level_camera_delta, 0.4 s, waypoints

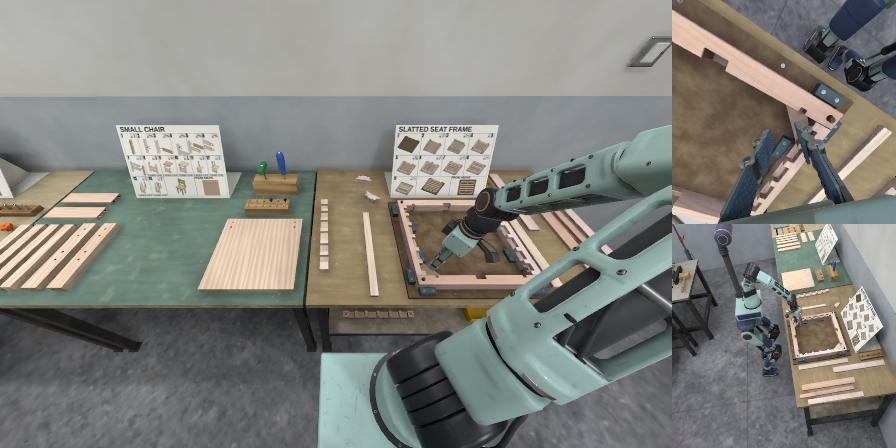R 325 619 386, -10 99 11, -70 0 -71, 39. Base. Head 0 49. Camera 688, 0 75 66, 100 0 0

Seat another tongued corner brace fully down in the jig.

R467469571511466490529 B500500500 E500499
